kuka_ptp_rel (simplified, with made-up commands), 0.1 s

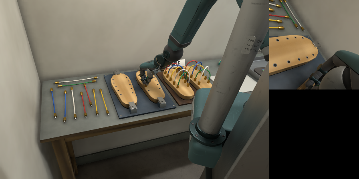R joints -54 36 126 -20 -3, 339 404 54, 3 -1 -100, 56 83 1, 0, tips 16 41 124, 21 52 124, 4 50 122. Torso joints 683. Base. Camera -436 279 612, 77 18 -61, 27 -96 6

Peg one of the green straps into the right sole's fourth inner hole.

PTP_REL {A1 0.12, A2 0.27, A3 -0.06, A4 -0.18, A5 -0.03}
